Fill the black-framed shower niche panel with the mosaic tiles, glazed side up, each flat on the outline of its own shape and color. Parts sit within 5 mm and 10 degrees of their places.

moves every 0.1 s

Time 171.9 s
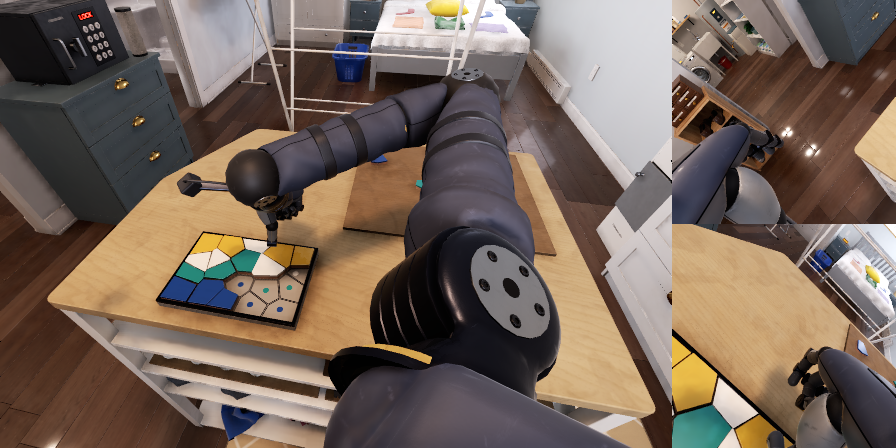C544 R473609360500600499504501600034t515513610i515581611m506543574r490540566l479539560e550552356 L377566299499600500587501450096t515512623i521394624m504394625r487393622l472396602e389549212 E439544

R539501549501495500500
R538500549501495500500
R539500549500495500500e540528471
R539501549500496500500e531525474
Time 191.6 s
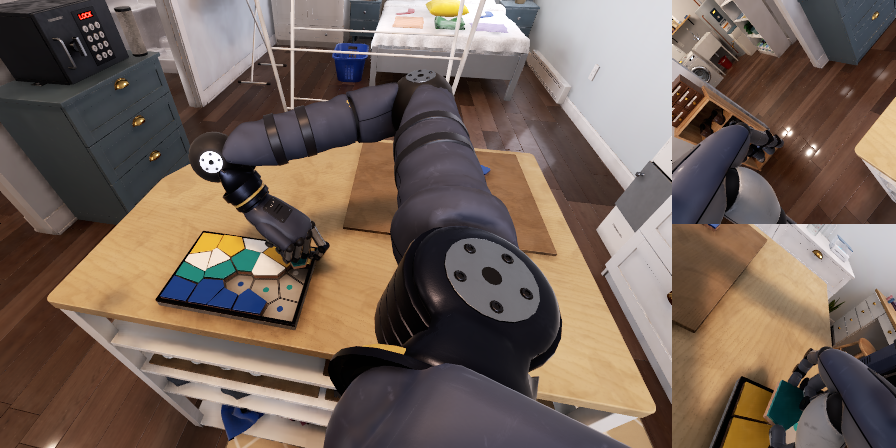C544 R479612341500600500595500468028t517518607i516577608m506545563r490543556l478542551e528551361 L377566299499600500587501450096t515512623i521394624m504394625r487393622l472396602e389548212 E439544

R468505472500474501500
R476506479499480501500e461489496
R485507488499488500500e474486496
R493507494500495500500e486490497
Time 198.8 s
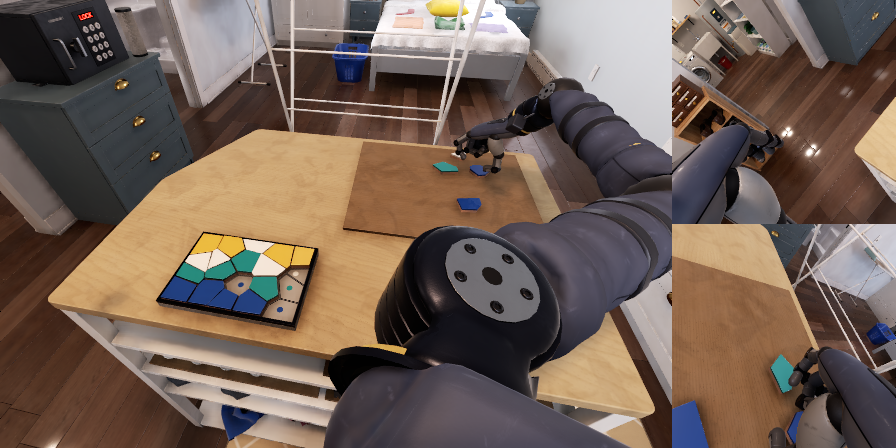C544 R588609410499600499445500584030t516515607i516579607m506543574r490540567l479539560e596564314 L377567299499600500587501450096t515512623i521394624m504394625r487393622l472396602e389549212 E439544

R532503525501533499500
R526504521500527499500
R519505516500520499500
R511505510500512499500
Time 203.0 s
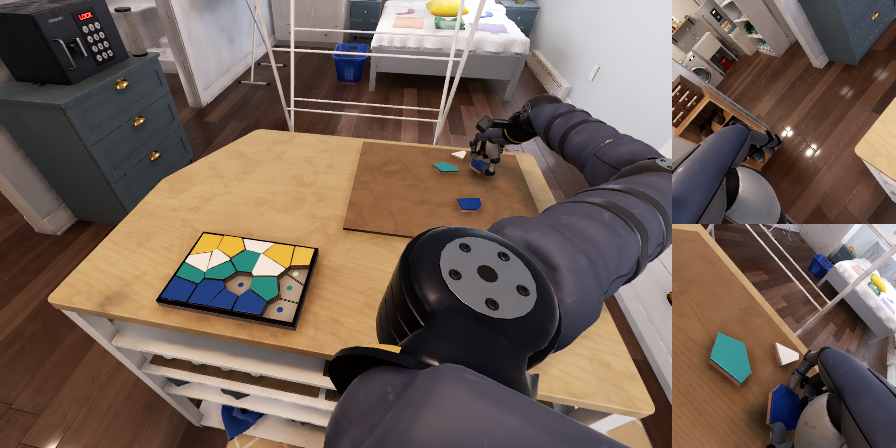C544 R595617421500600500489500599024t517520607i516573608m506544565r490541558l479541553e594561318 L377567299499600500587501450096t515512623i521394624m504394625r487393622l472396602e389549212 E439544

R476489499500497500500t500508498m500501498r500501498l500501498
R464492499500496500500
R451495498500495500500
R443497495499494500500m500501499r499502499
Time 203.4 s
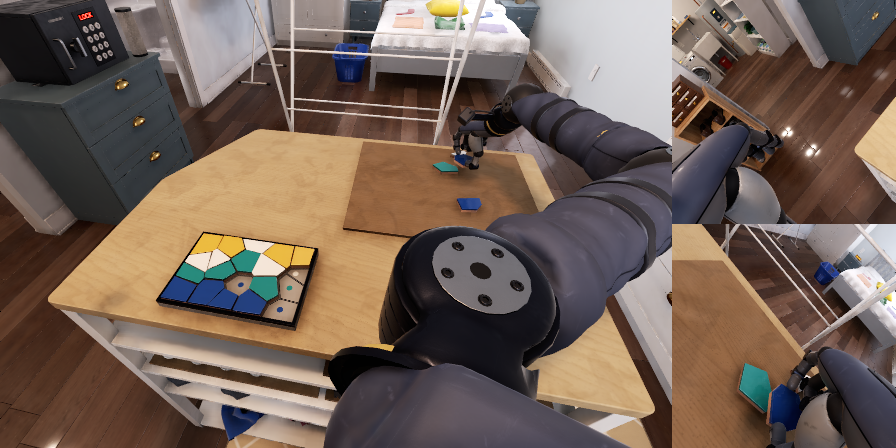C544 R580613420500600500484500599024t517520607i516573607m506545564r490542556l478542551e594558318 L377566299499600500587501450096t515512623i521394624m504394625r487393622l472396602e389549212 E439544

R439499492499493500500
R439501490500493500500
R440501488500493500500
R441501486500494500500
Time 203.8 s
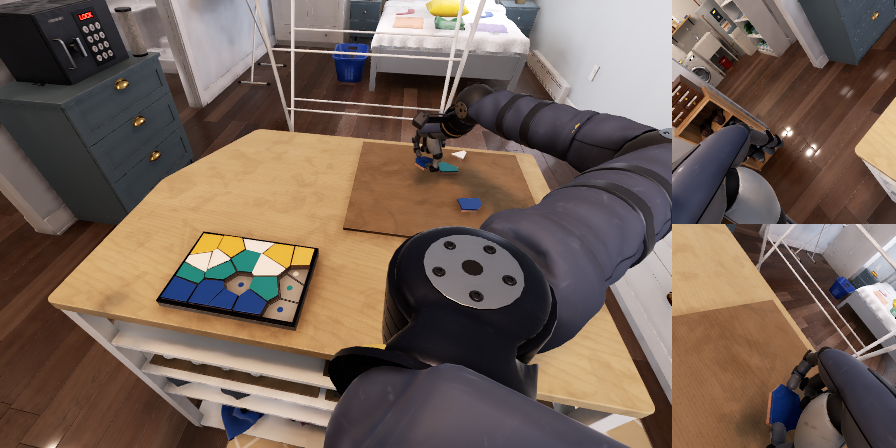C544 R554613417500600500473500596024t517520607i516573607m506545563r490543556l478542551e592553321 L377567299499600500587501450096t515512623i521394624m504394625r487393622l472396602e389549212 E439544

R441501483500494500500
R442501480500493501500e494500509
R443500477500493501500e493502510
R445501474500493500500e491500512
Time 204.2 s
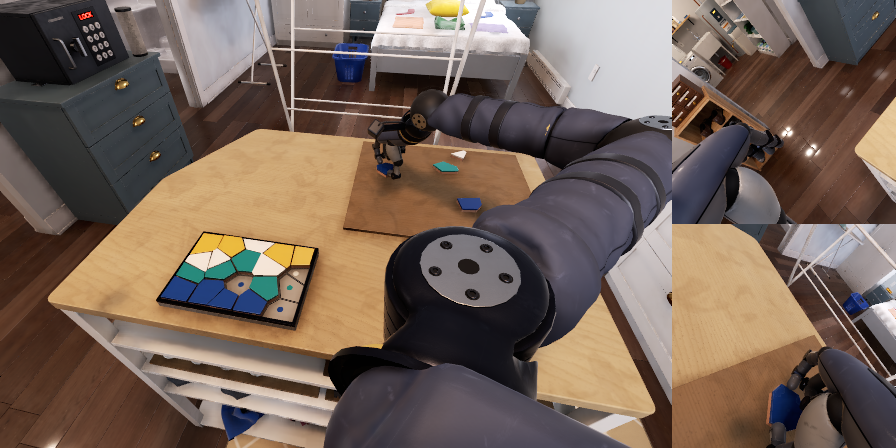C544 R529612409500600500464500593024t517520607i516573607m506545563r490543556l478542551e589552326 L377566299499600500587501450096t515512623i521394624m504394625r487393622l472396602e389549212 E439544

R446501471500493500500e490501513
R447501469500493500500e489502514
R449501466499493500500e489502514
R451501463499494500500e486502516
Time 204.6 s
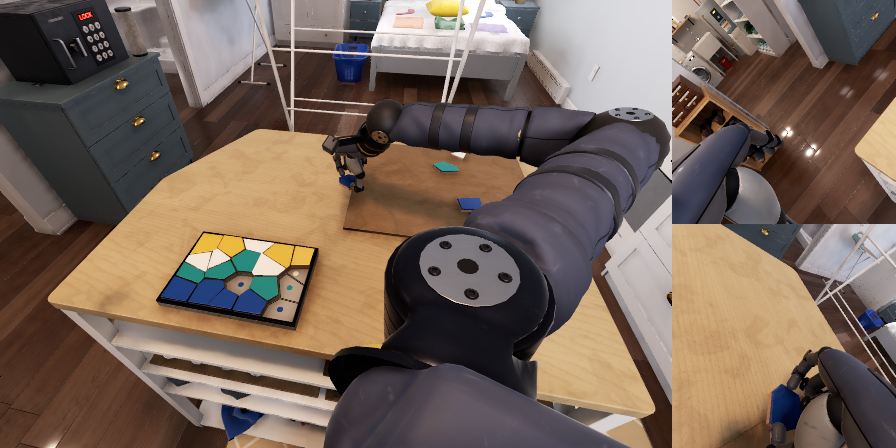C544 R506612396500600500455500589024t517520607i516573607m506545563r490543556l478542551e585553332 L377566299499600500587501450096t515512623i521394624m504394625r487393622l472396602e389548212 E439544

R453501461500494500500e486504516
R455501459500493500500
R457501456500493500500
R459501454499493500500
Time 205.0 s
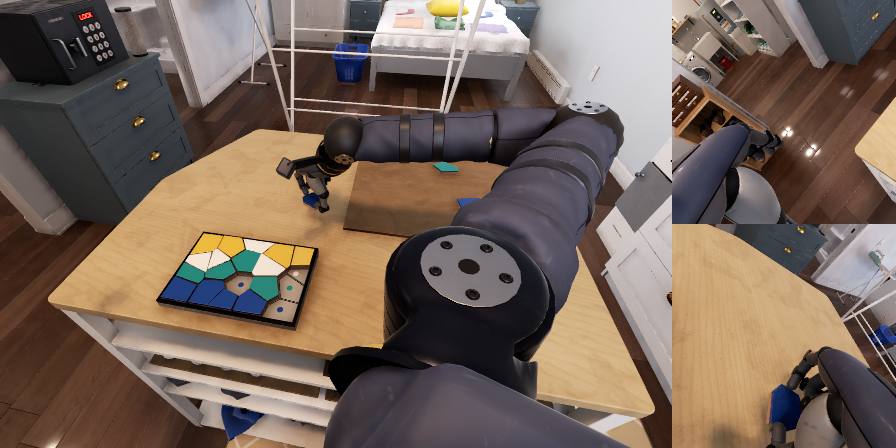C544 R485613379500600500446500584024t517520607i516573607m506545563r489543556l478542551e577554340 L377567299499600500587501450096t515512623i521394624m504394625r487393622l472396602e389549212 E439544

R461501452499493501500
R464501451500494500500
R466502449500494500500
R467502448500493500500
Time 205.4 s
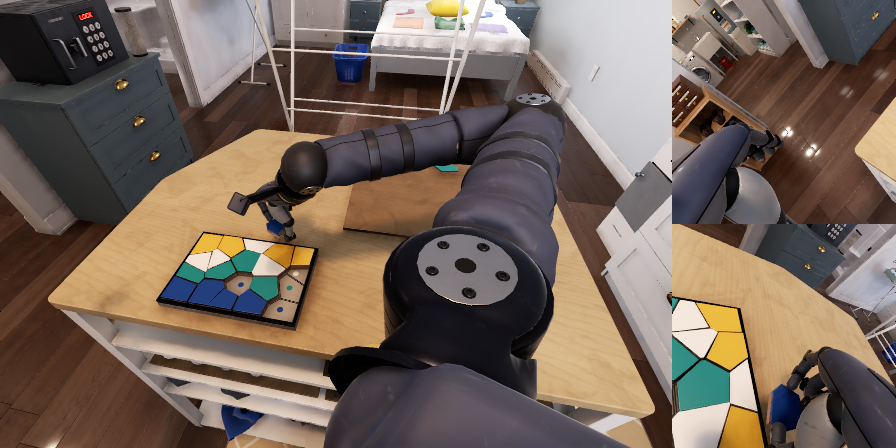C544 R469613358500600500439500579024t517520607i516573607m506545563r489543556l478542551e564556349 L377567299499600500587501450096t515512623i521394624m504394625r487393622l472396602e389549212 E439544

R471502449500493500500
R475502452499494500500
R480503460499495500500
R485504469500496500500
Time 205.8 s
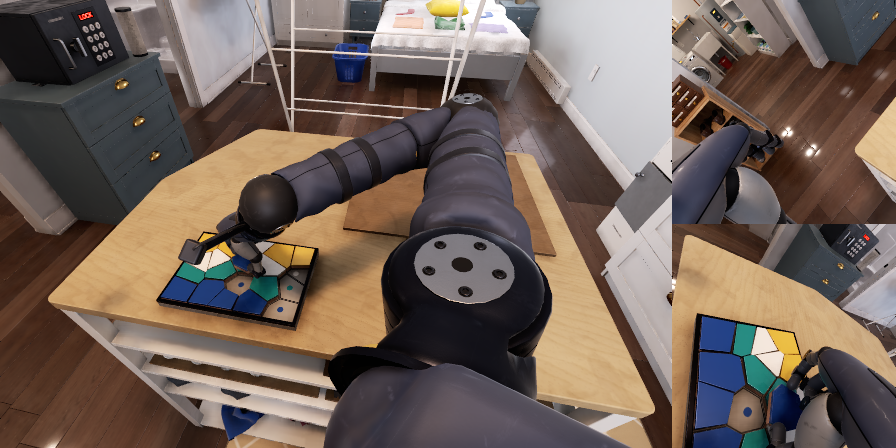C544 R458613338500600500432500573024t517520607i516573607m506545563r490543556l478542551e547559358 L377567299499600500587501450096t515512623i521394624m504394625r487393622l472396602e389549212 E439544

R491504481e478501506
R496505490500499500500e488498503
R499506496
R500508499
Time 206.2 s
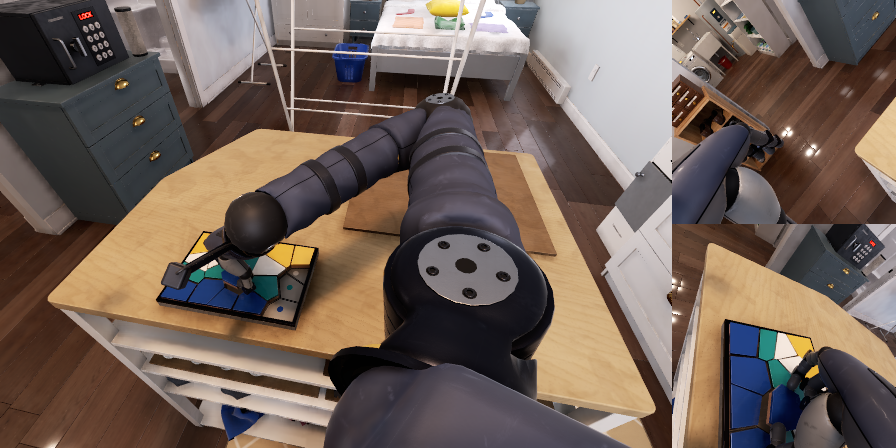C544 R455614332500600500430500572024t517520607i516573607m506545563r490543556l478542551e540559359 L377566299499600500587501450096t515512623i521394624m504394625r487393622l472396602e389548212 E439544

hold
hold
hold
R500503500
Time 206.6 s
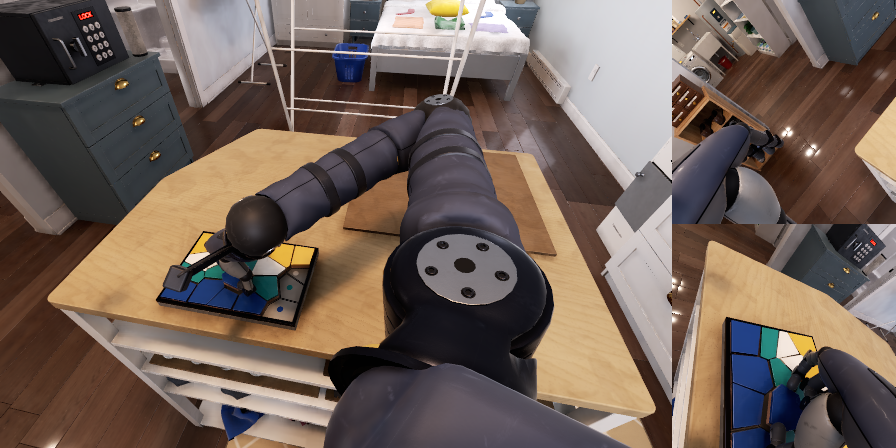C544 R455616332500600500430500572024t517520607i516573607m506545563r490543556l478542551e540560359 L377566299499600500587501450096t515512623i521394624m504394625r487393622l472396602e389548212 E439544

R500505501
R500506500
R500506500
R500506500
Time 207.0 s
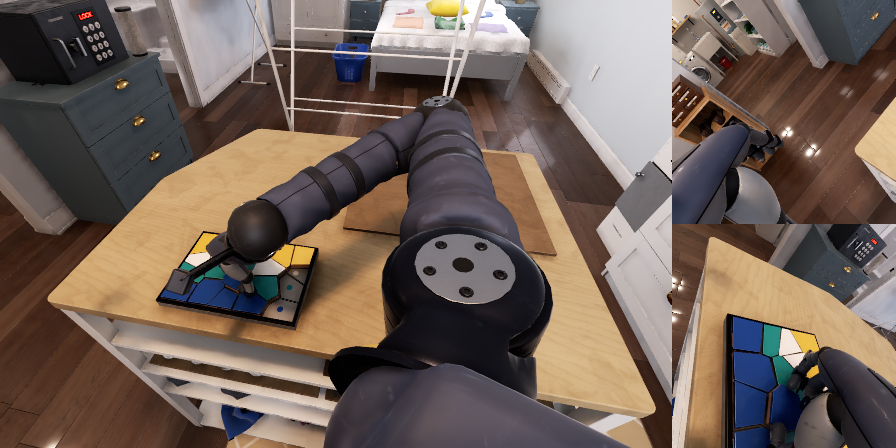C544 R455618332500600500430500572024t517520607i516573607m506545563r489543556l478542551e540560359 L377566299499600500587501450096t515512623i521394624m504394625r487393622l472396602e389548212 E439544

R500505500
R500505499
R500505499t499506498i501494498
Rt500502500i500498500
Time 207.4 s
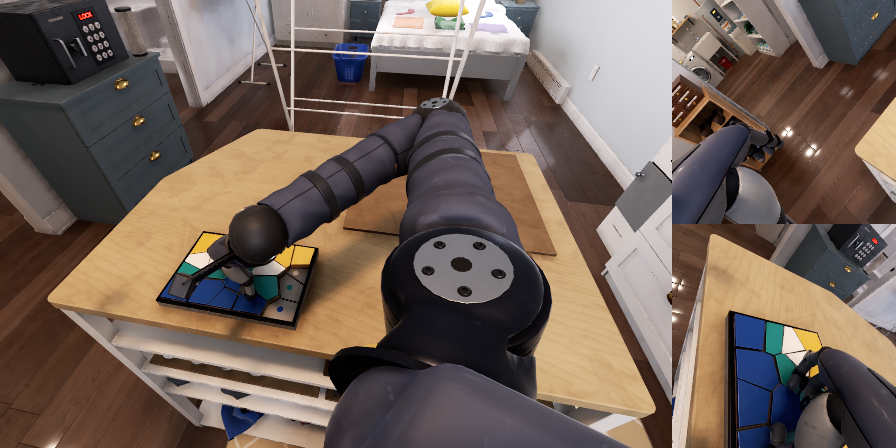C544 R455619332500600500430500572024t517520607i516573607m506545563r490543556l478542551e539561359 L377566299499600500587501450096t515512623i521394624m504394625r487393622l472396602e389548212 E439544

Rt500499500i500501500
Rt499498500i500502500
Rt499497500i499503500
Ri500502500
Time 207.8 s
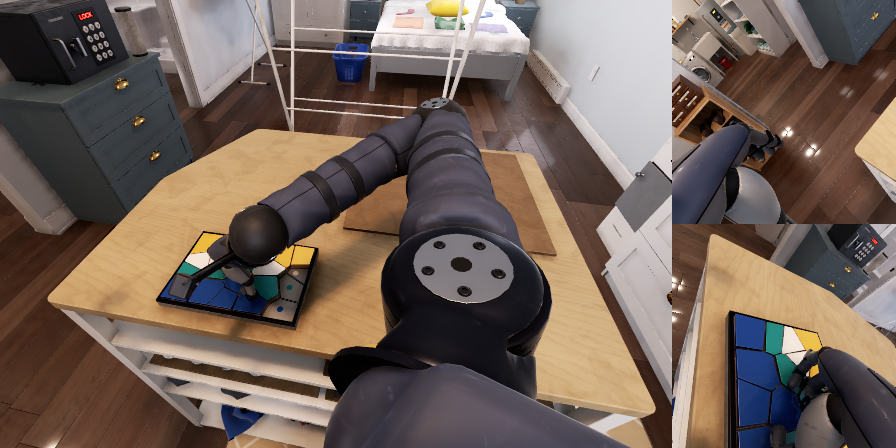C544 R455619332500600500430500572028t516517607i516575607m506545563r489543556l478542551e539561359 L377566299499600500587501450096t515512623i521394624m504394625r487393622l472396602e389548212 E439544

R500500500i500502500
R500495500t501499500
R501488501t501500500m500499503r500499502l500499501
R508481506m500499506r501496504l501497503
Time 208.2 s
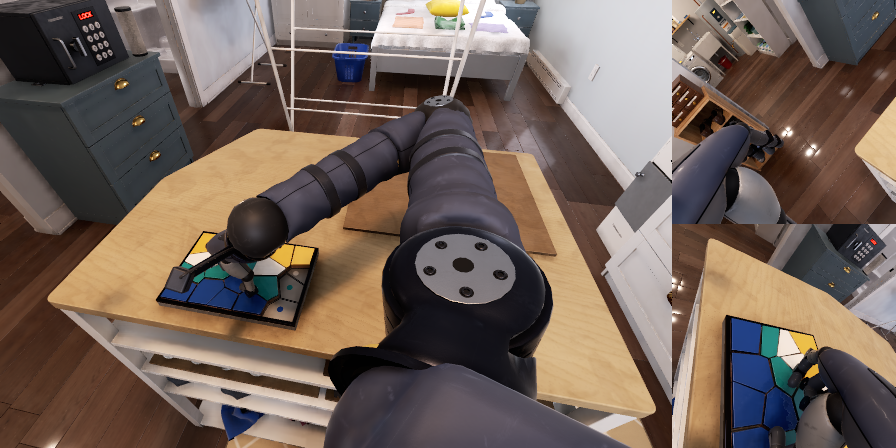C544 R455616333500600500430500572029t517516607i516577607m506545565r490542557l478541552e540560359 L377566299499600500587501450096t515512623i521394624m504394625r487393622l472396602e389548212 E439544

R510483508r500499505l501498505
R506492505m500500506r500499503
Rm500500505r500501504l500500502
Rt500501499m500499505r500501503l500500502
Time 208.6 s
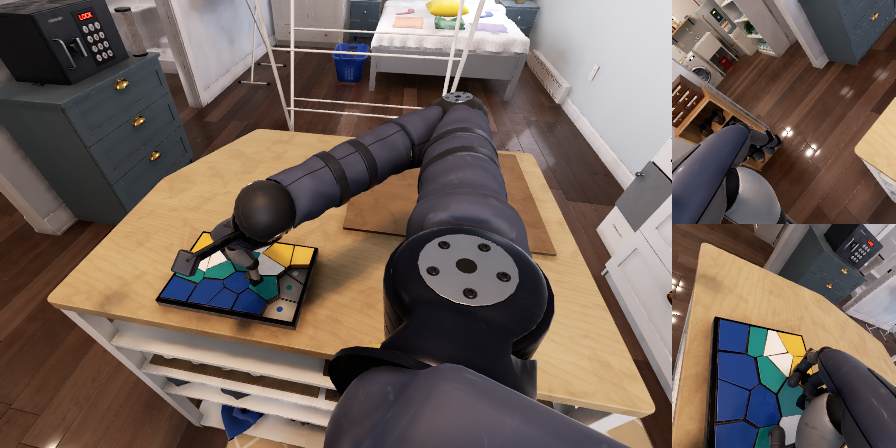C544 R458612335500600500430500572028t517517607i516577607m506544572r490541562l478539556e545558358 L377566299499600500587501450096t515512623i521394624m504394625r487393622l472396602e389548212 E439544

Rr500501503
Rt499499500i499501500r500500502l501500502
R502501505500501499500
R504501512500502499500i500501500r500499501l500500502
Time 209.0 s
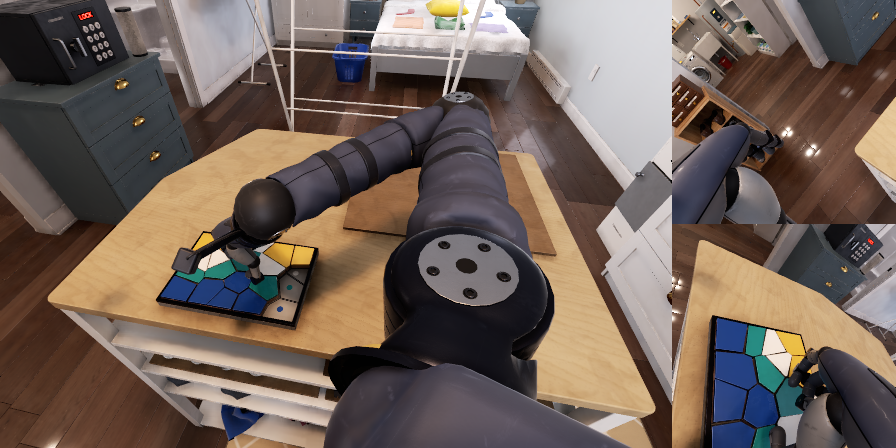C544 R458612336501600500431501572029t516516607i516577607m506543574r490541565l479539558e545558358 L377566299499600500587501450096t515512623i521394624m504394625r487393622l472396602e389548212 E439544

R508500523500503500500r500499501
R512500533500503500500l500500501
R517500545500504500500
R522500552500506500500
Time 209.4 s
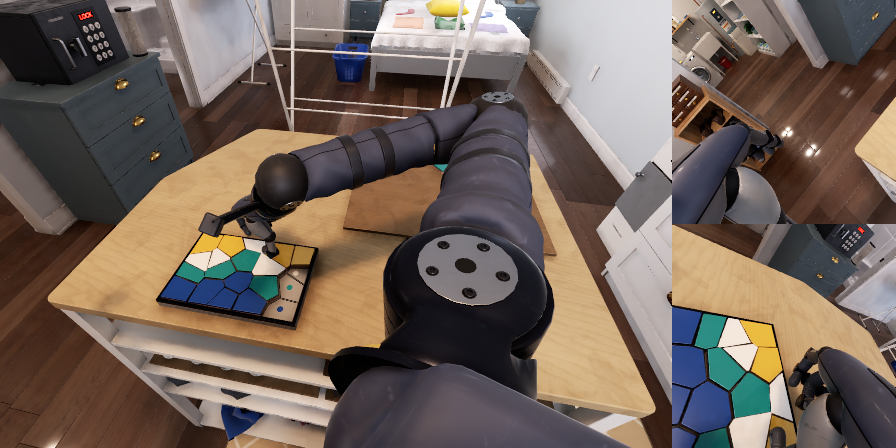C544 R464612352501600500435501576029t516516607i516578607m506543574r490541566l478539560e557557354 L377566299499600500587501450096t515512623i521394624m504394625r487393622l472396602e389548212 E439544

R526499555500506501500
R528499554500506501500
R530499553500506500500e527497484
R533499551501507500500e523500484
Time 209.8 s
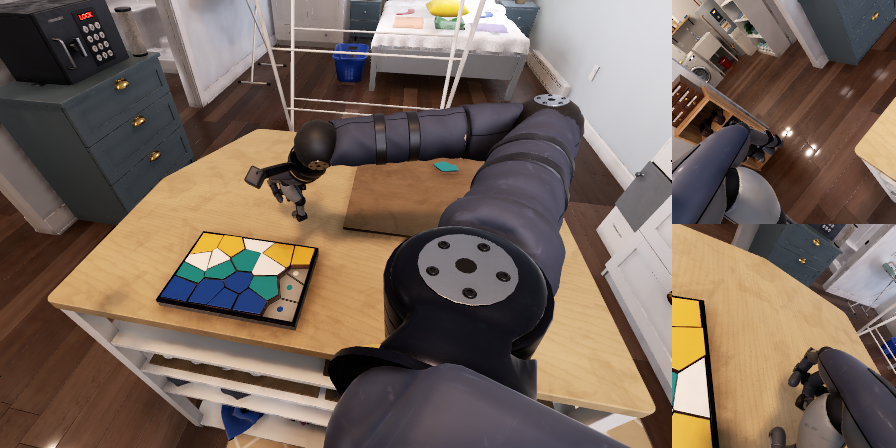C544 R477611375500600499442501582029t516516607i516578607m506543574r490541566l479539560e570554346 L377566299499600500587501450096t515512623i521394624m504394625r487393622l472396602e389548212 E439544

R536499549501507500500e521500484
R539500547500506500500e519499485
R541500544500506500500
R543500541501506500500
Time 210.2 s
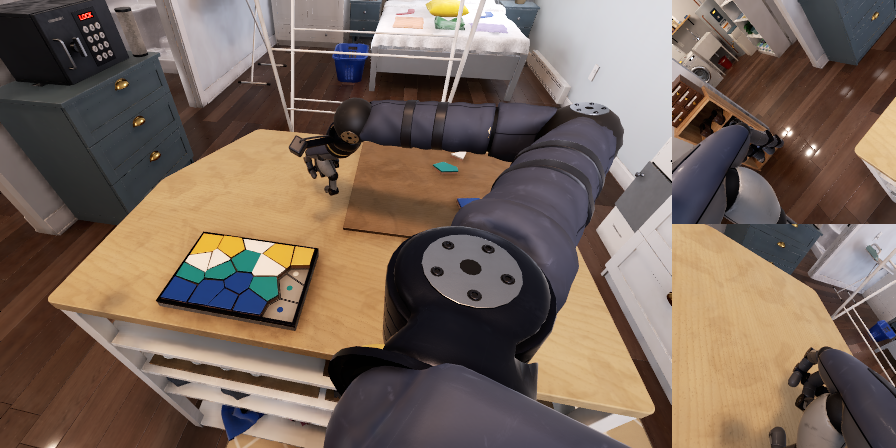C544 R495611395500600499450501587029t516516607i516578607m506543574r490541566l479539560e578554339 L377567299499600500587501450096t515512623i521394624m504394625r487393622l472396602e389549212 E439544

R546500539501506500500
R549500536500506500500
R551500533500507500500e514502486
R553499530501507500500
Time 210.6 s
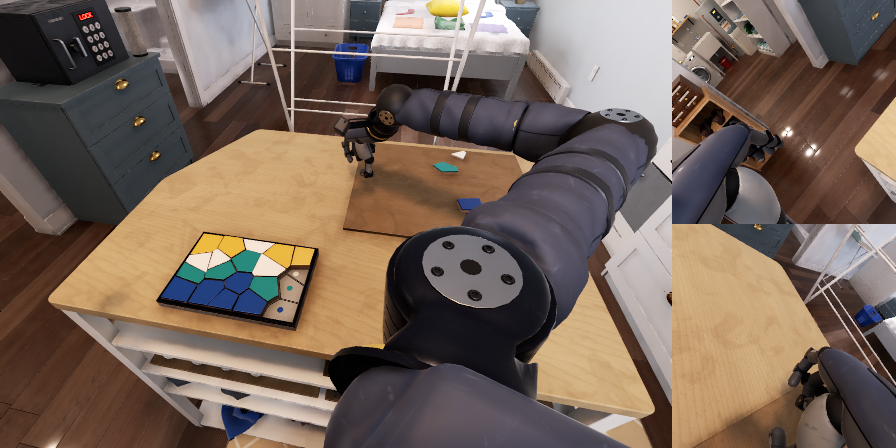C544 R517610410500600499459501591029t516516607i516578607m506543574r490541566l479539560e584554333 L377567299499600500587501450096t515512623i521394624m504394625r487393622l472396602e389549212 E439544

R554500526501506500500
R556500523500506499500
R557500520500506499500
R558500517501506500500e510504487
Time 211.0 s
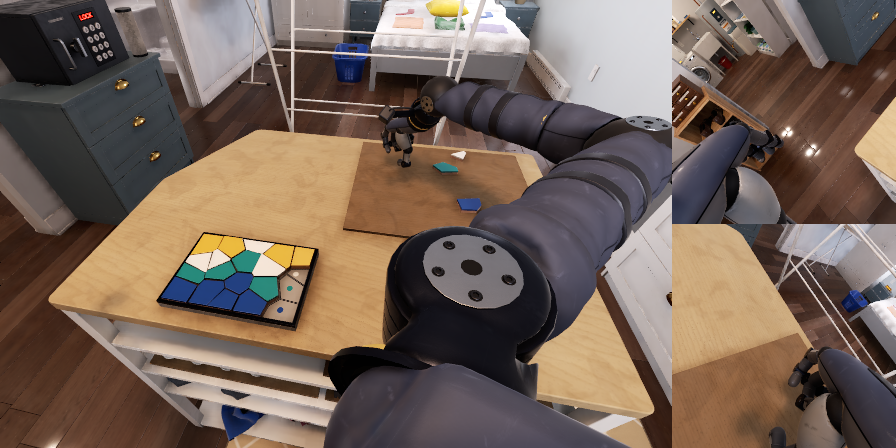C544 R541610419501600499467501594029t516516607i516578607m506543574r490541566l479539560e588554328 L377567299499600500587501450096t515512623i521394624m504394625r487393622l472396602e389549212 E439544

R559500514501506500500e509506488
R560501511500506500500
R557501508500506500500
R554502505500506500500
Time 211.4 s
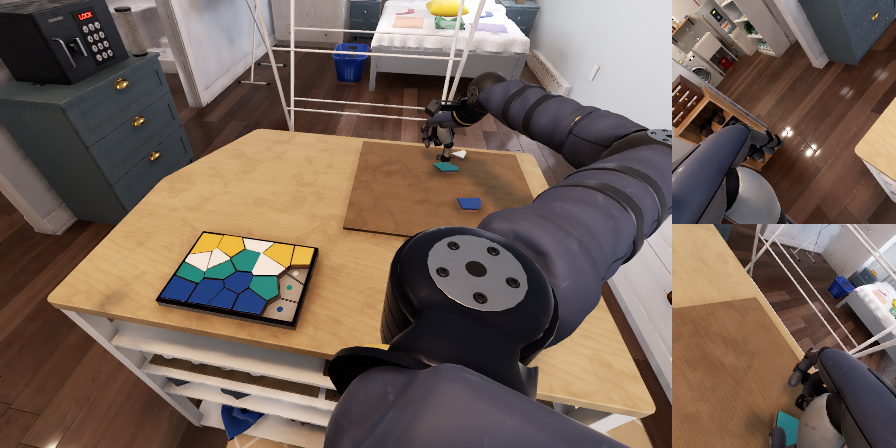C544 R567609423500600499476501597029t516516607i516578607m506543574r490541566l479539560e591556323 L377566299499600500587501450096t515512623i521394624m504394625r487393622l472396602e389548212 E439544

R544503503500505499500
R534504502500504499500
R520504501
R510504500
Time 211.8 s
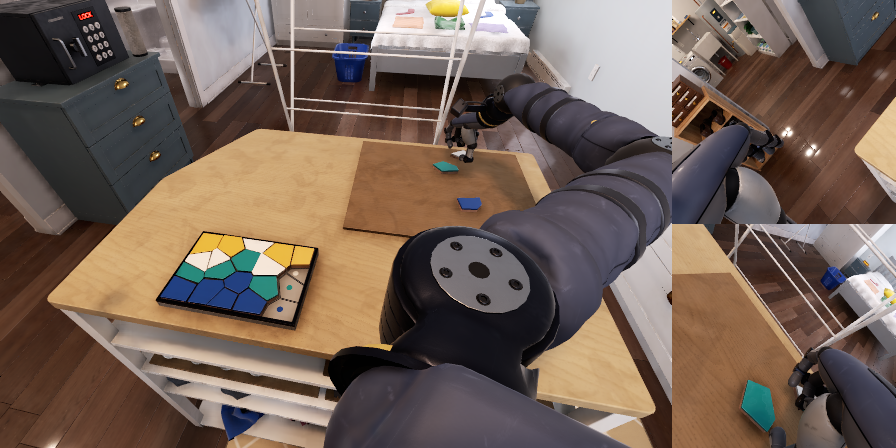C544 R579610423500600499480501598029t516516607i516578607m506543574r490541566l479539560e592557322 L377566299499600500587501450096t515512623i521394624m504394625r487393622l472396602e389548212 E439544

hold
R501502500
hold
hold
R488511503
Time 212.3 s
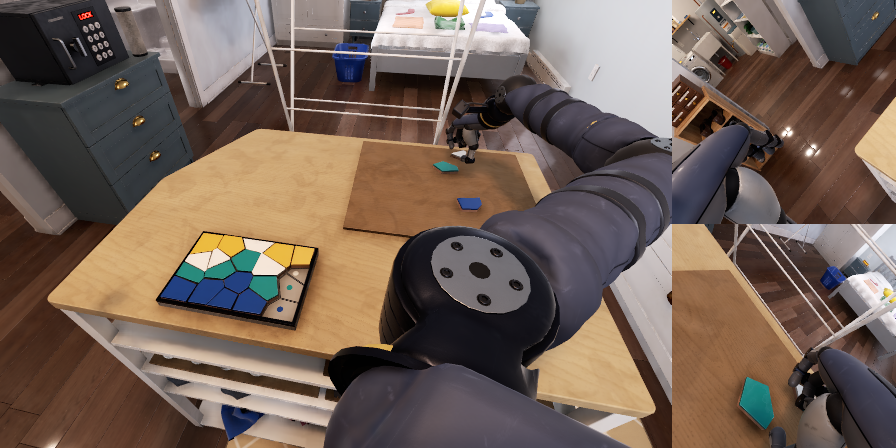C544 R580611424501600499480501598029t516516607i516578607m506543574r490541566l479539560e592557322 L377566299499600500587501450096t515512623i521394624m504394625r487393622l472396602e389548212 E439544

R479521505501500501500
R484524504
R495522501500501500500
R500517500
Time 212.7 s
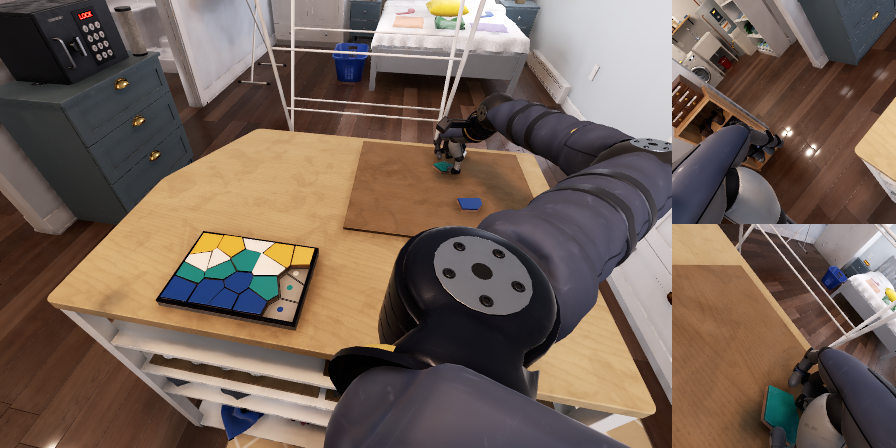C544 R574621425500600500481500598029t516516607i516578607m506543574r490541566l479539560e591559324 L377566299499600500587501450096t515512623i521394624m504394625r487393622l472396602e389548212 E439544

R500511500
R500506499
hold
hold
Rt500503499i500496500
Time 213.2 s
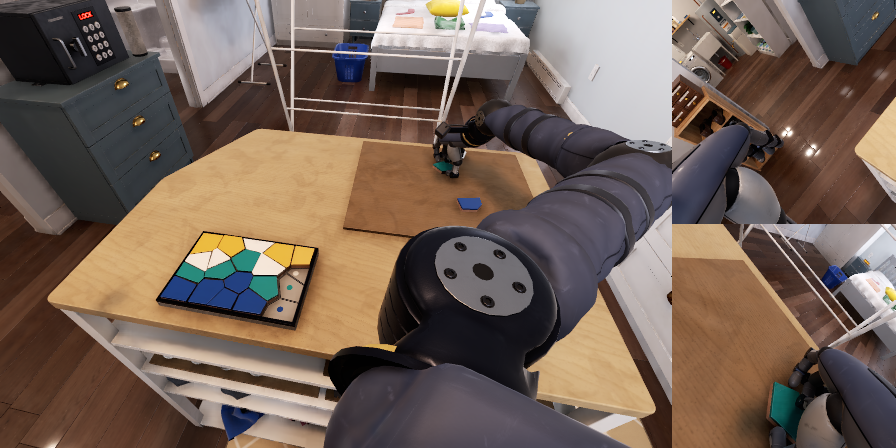C544 R574623425500600500481500598029t516516607i516578607m506543574r490541566l479539560e590560324 L377566299499600500587501450096t515512623i521394624m504394625r487393622l472396602e389548212 E439544

Rt501505499i501495500
Rt501505500i501495500
Rt501504500i501495500
Rt499500500i500499500
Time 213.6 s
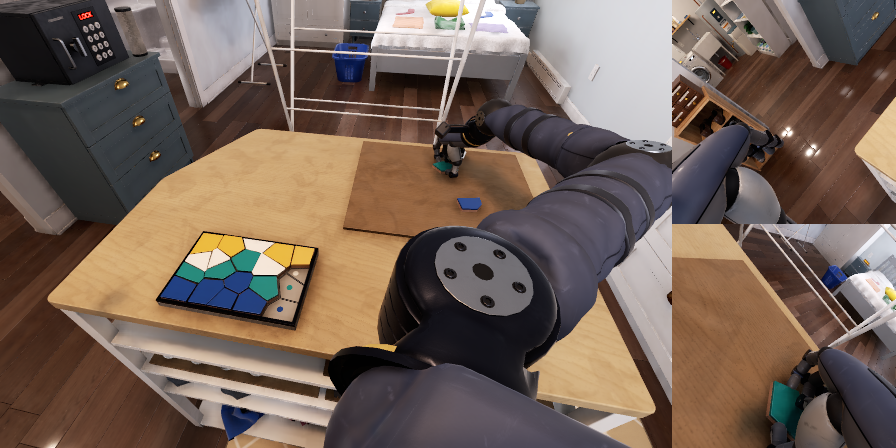C544 R574623425500600500481500598023t516520607i517573608m506543574r490541566l479539560e590560324 L377566299499600500587501450096t515512623i521394624m504394625r487393622l472396602e389548212 E439544

Rt500503499i500496499m500500498r500500498l500500498
Rt500506498i500494497m500500497r500500497l501500497
Ri501493498m500500497r500500497
Rt500507498i501492497m500500497r500500497l501501497
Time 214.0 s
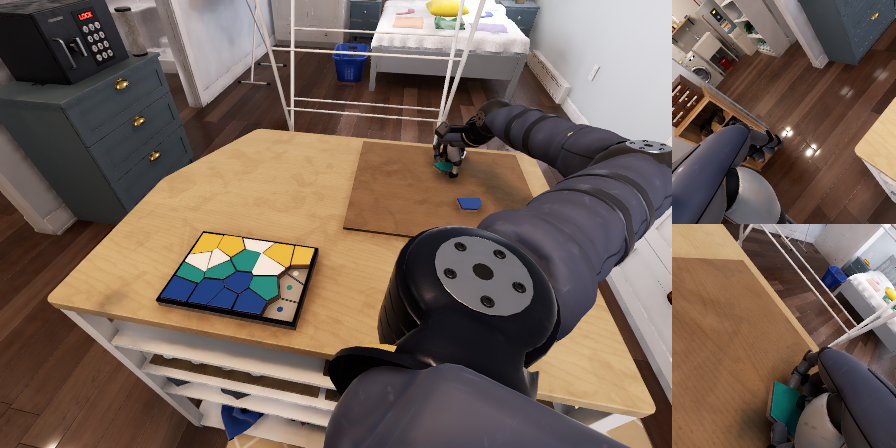C544 R574623425500600500481500598023t516520606i517573607m506543571r490540563l479539557e590560324 L377566299499600500587501450096t515512623i521394624m504394625r487393622l472396602e389548212 E439544

R500501500i501492498m500500497r500500497
Rm500500497r500500497l500500498
Rm500500497r500500497l500500498
hold
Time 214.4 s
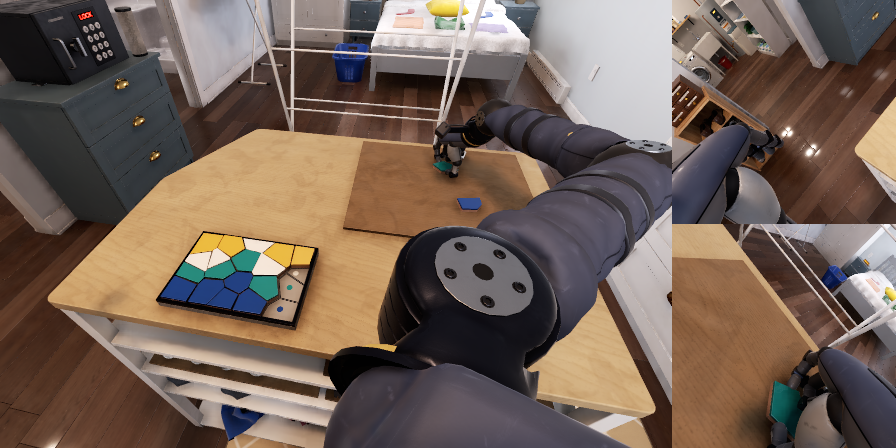C544 R574623425500600500481500598023t516520606i516573608m506543567r490540559l479540554e590560324 L377566299499600500587501450096t515512623i521394624m504394625r487393622l472396602e389548212 E439544

R500500500m500500497r500501497l500501498
R500494500
R499487499500499500500
R496484496500497500500m500501498r499501499l500501499
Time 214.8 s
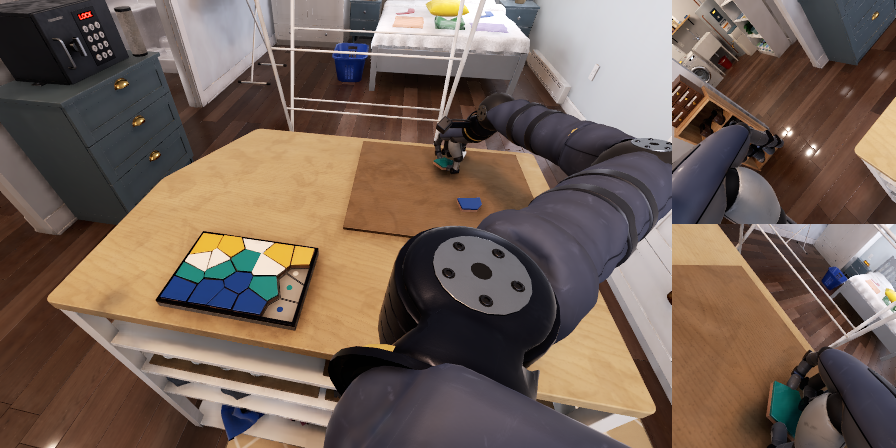C544 R574619425500600500480500598023t516520606i516573608m506543565r490541557l478541552e591559324 L377566299499600500587501450096t515512623i521394624m504394625r487393622l472396602e389548212 E439544

R492484491500494500500
R484486483500488500500
R476489475500481500500e510503483
R467493466500475500500e510509482
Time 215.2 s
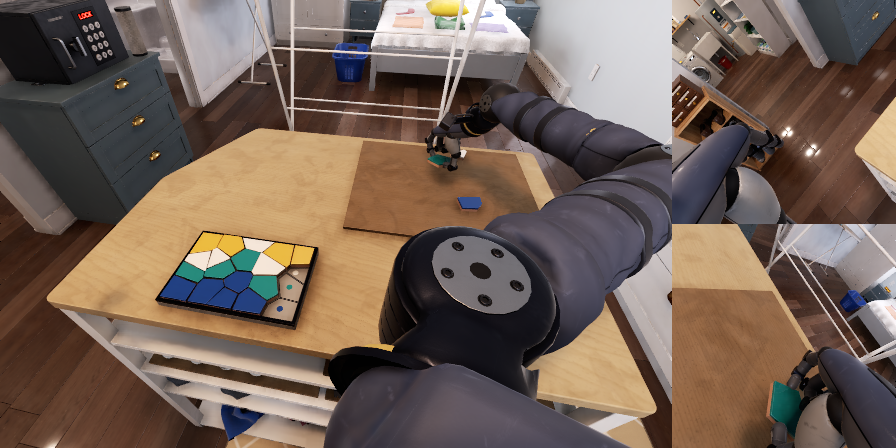C544 R566612416501600500459500591023t516520606i516573608m506544563r490542556l478541551e594558319 L377566299499600500587501450096t515512623i521394624m504394625r487393622l472396602e389548212 E439544

R461496460500471501500e509509483
R459499457499468501500e507507485
R458501456499468500500e505509488
R458501457499468500500e503508492
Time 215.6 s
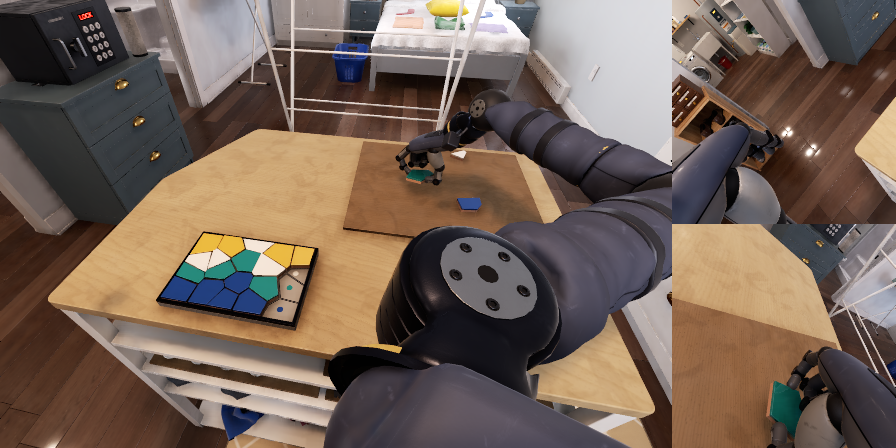C544 R548612398501600501423500564023t516520606i516573608m506544563r490542556l478541551e597563312 L377566299499600500587501450096t515512623i521394624m504394625r487393622l472396602e389549212 E439544

R458502457499468501500
R458502456499468501500
R458501456499468501500
R458501456499467500500
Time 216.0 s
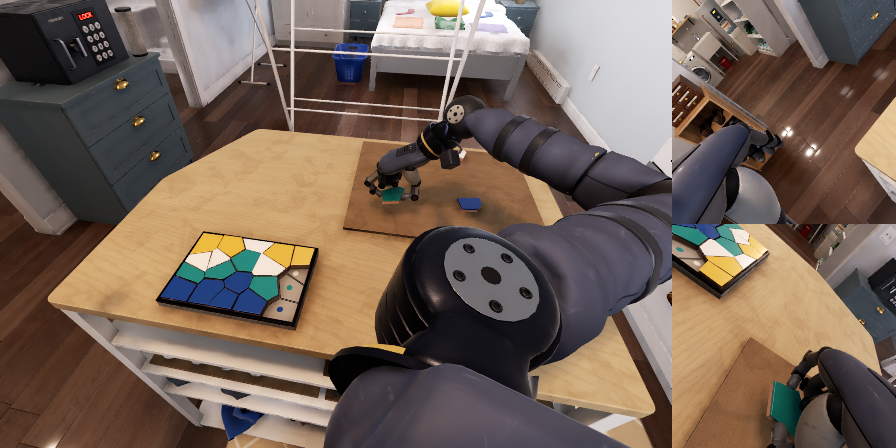C544 R529612380500600501402500521023t516520606i516573608m506544563r490542556l478541551e597565312 L377566299499600500587501450096t515512623i521394624m504394625r487393622l472396602e389549212 E439544

R458502456499467500500
R458502457499468500500e491503517
R458501457499468501500
R457501457499468501500
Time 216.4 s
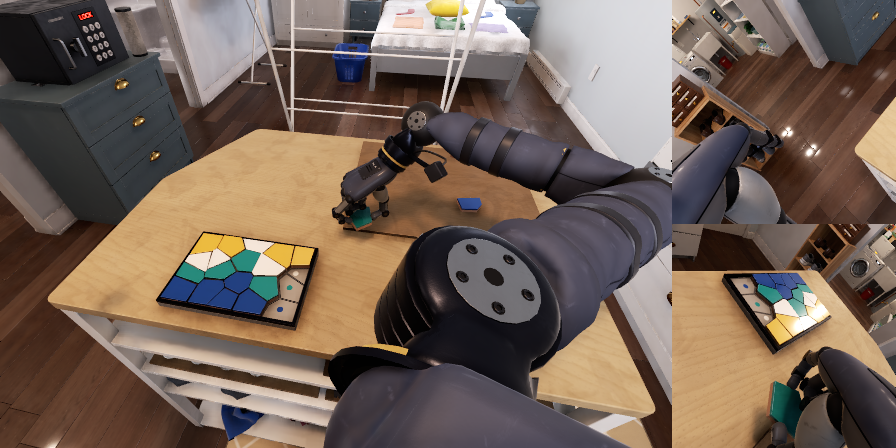C544 R511612362500600501404500473023t516520606i516573608m506544563r490542556l478541551e593565319 L377566299499600500587501450096t515512623i521394624m504394625r487393622l472396602e389549212 E439544

R458501456499468500500
R458501456499468500500
R458502457499469500500e471494537
R460503459500470500500e465495538
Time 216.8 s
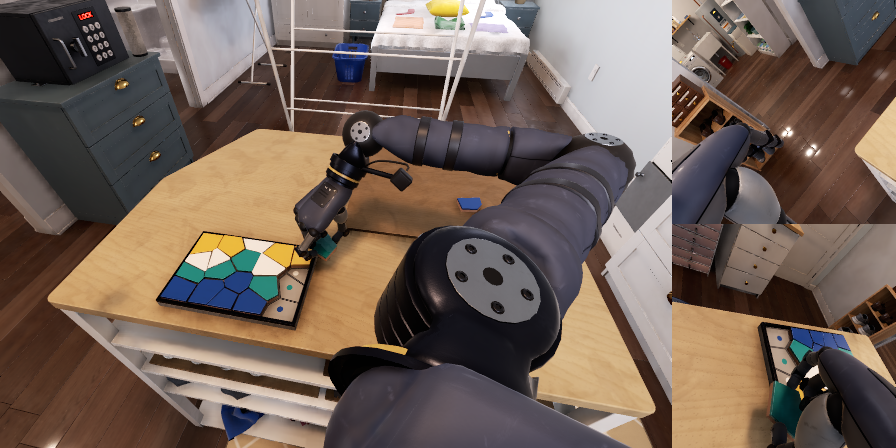C544 R493612344501600500426501432023t516520606i516573608m506544563r490542556l478541551e583562334 L377566299499600500587501450096t515512623i521394624m504394625r487393622l472396602e389548212 E439544

R463504461500472501500
R470504468499477501500
R478505476499483500500
R487506486499490500500
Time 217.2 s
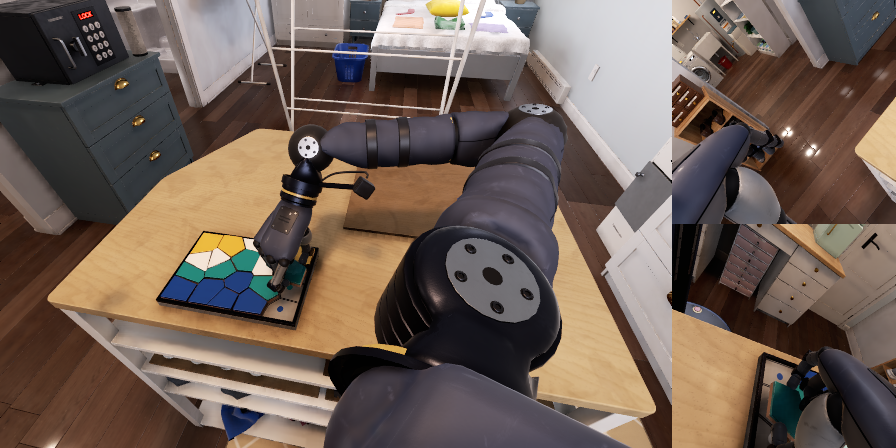C544 R481614331501600500451500413023t516520606i516573608m506544563r490542556l478541551e568558347 L377566299499600500587501450096t515512623i521394624m504394625r487393622l472396602e389548212 E439544

R493507493500495501500
R497508498500498501500
R500508499
hold
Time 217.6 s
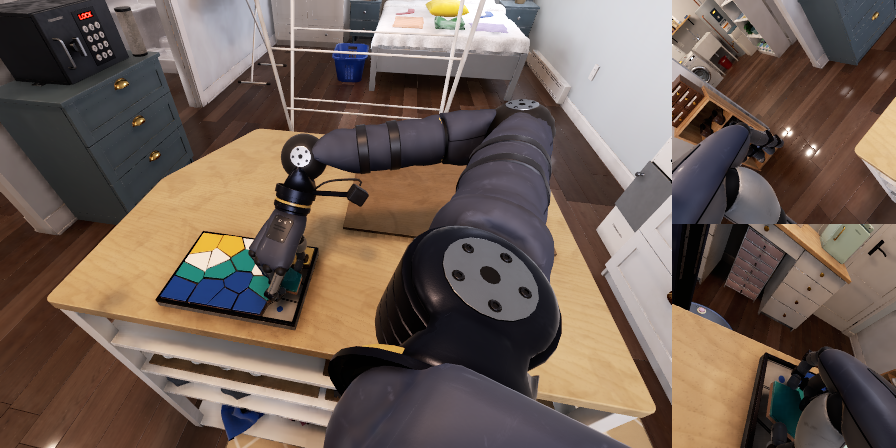C544 R480617330500600500454500411023t516520606i516573608m506544563r490542556l478541551e564558349 L377566299499600500587501450096t515512623i521394624m504394625r487393622l472396602e389548212 E439544

R500502500
hold
hold
R501503499500501500500
R502505498
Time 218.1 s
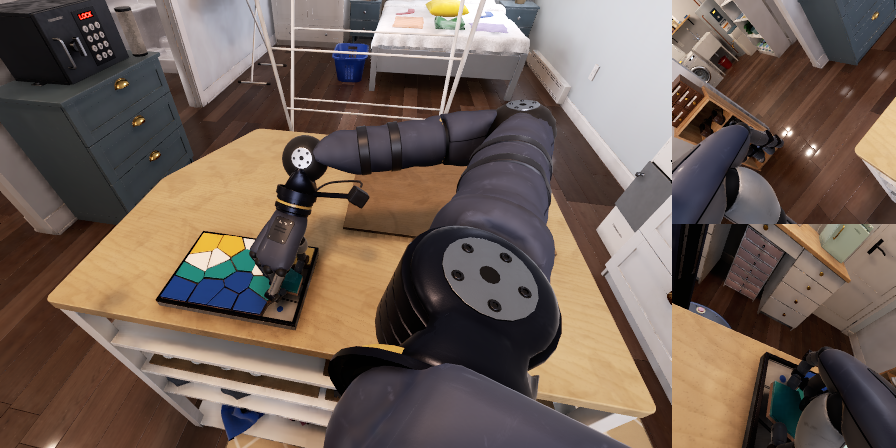C544 R480618330500600500453500412023t516520606i516573608m506544563r490542556l478541551e565558349 L377566299499600500587501450096t515512623i521394624m504394625r487393622l472396602e389548212 E439544

R502506498500501500500
R500506499
R500506500
R500506500
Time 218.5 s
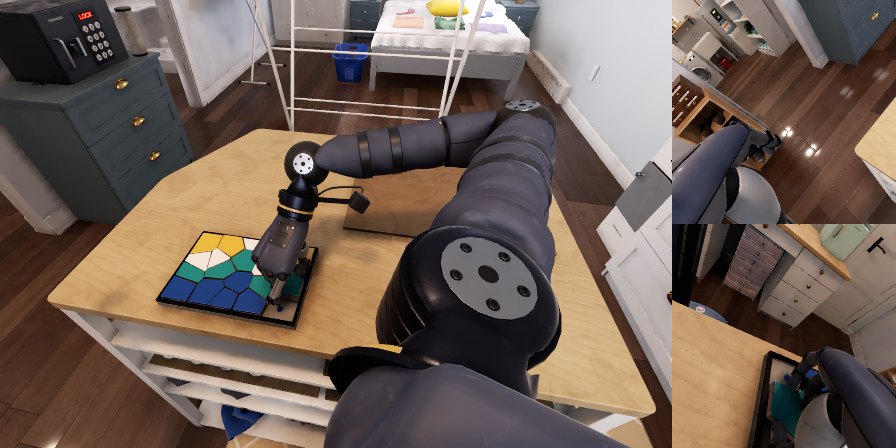C544 R480620330500600500452500412023t516520606i516573608m506544563r490542556l478541551e565558349 L377566299499600500587501450096t515512623i521394624m504394625r487393622l472396602e389548212 E439544

R500506499
R500505499t500505499i501494498r500501500
R500503500t500502500i500498500
Rt500499500i500501500r500499500
